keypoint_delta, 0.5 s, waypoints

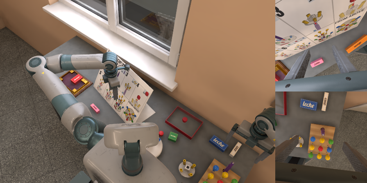R 459 930 392, 0 100 0, 76 0 -65, 128. L -128 1037 780, 0 100 1, 38 1 -93, 65. Base. Camera 1208, 1 80 61, 100 -1 0

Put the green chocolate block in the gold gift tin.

R501500500499501499499501499 L656449361469500493534501505 B500500500
